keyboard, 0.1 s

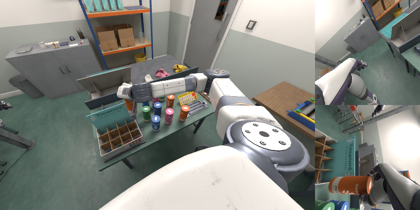R -163 426 423, -1 81 59, -97 -15 19, 35, tips 16 12 124, 15 79 125, 6 45 62, -10 42 56, -22 41 51. L -689 387 272, 0 100 0, 53 0 -85, 96, tips 15 12 123, 21 -106 124, 4 -106 125, -13 -107 122, -28 -104 102. Base. Camera 737, 0 76 65, 100 0 0

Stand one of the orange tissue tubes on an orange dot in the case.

R> a9 f16 s3 x15
